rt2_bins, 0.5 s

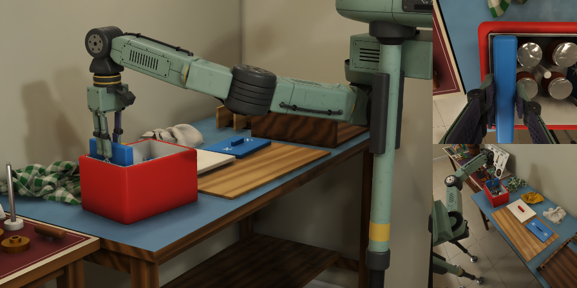R 633 466 166, 1 0 -100, 2 -100 0, 24. Base. Camera -694 1450 596, 68 -69 -25, -71 -70 -2

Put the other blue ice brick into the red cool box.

0 128 128 120 128 128 128 136 128 128 128
